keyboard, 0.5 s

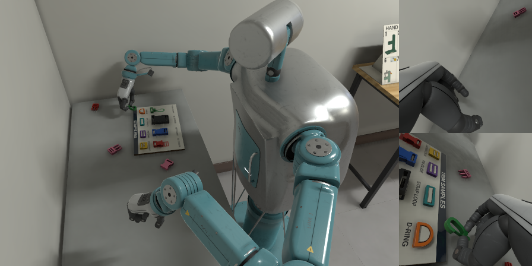R -302 820 1056, -1 100 1, -39 0 -92, 2, tips 18 34 106, 18 58 108, 7 44 64. L -122 699 418, 0 100 0, 96 0 -27, 25, tips 15 -19 124, 15 -75 126, 7 -43 74. Base. Camera 852, 1 67 74, 100 -2 0

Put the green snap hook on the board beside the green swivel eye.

R> d114 f5 w16 q29 x2 middle 0 1 -1 L> x1
